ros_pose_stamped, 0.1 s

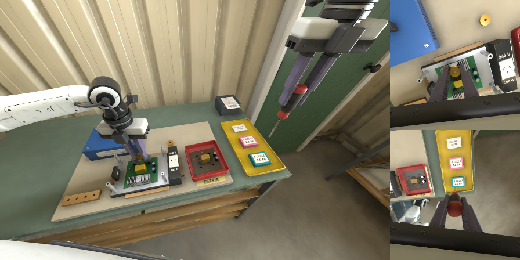R 485 -202 309, 0 0 -100, 8 -100 0, 29. L 397 256 84, 0 0 -100, 14 -99 0, 26. Base. Head 8 45. Camera 151 11 498, 70 10 -71, 14 -99 0
right_pose: {position: {x: 0.4852, y: -0.2022, z: 0.3087}, orientation: {x: 0.999, y: 0.041, z: 0.000, w: 0.001}}
right_gripper: {position: 0.0286}
left_pose: {position: {x: 0.3968, y: 0.2564, z: 0.0836}, orientation: {x: 0.998, y: 0.068, z: -0.002, w: 0.002}}
left_gripper: {position: 0.0256}
base: {forward: 0.0000, left: 0.0000, turn_left: 0.000}
head: {pan: 0.138, tilt: 0.787}

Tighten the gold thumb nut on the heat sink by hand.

right_pose: {position: {x: 0.4850, y: -0.2024, z: 0.3093}, orientation: {x: 0.999, y: 0.041, z: 0.000, w: 0.001}}
right_gripper: {position: 0.0000}
left_pose: {position: {x: 0.3968, y: 0.2564, z: 0.0836}, orientation: {x: 0.985, y: -0.171, z: 0.000, w: 0.002}}
left_gripper: {position: 0.0000}
